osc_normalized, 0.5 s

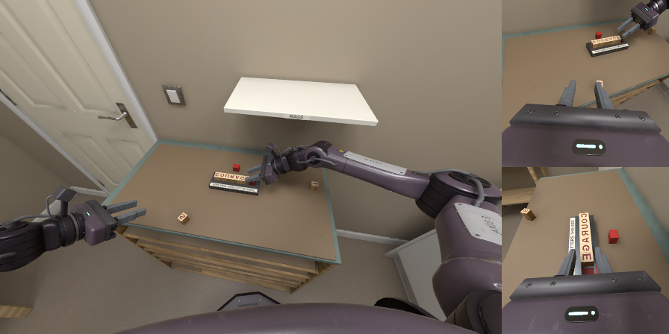R 565 -41 959, 22 79 -58, 96 -27 0, 36. L 402 302 1043, 63 -51 -58, -63 -78 0, 36. Base. Camera 133 -6 1480, 67 -6 -74, -9 -100 0

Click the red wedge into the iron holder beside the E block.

[-0.351, -0.540, 0.234, 0.005, -0.001, -0.298, 0.35, 0.459, -0.508, -0.128, 0.039, 0.045, 0.162, 0.18, 0.000, 0.000, 0.000]
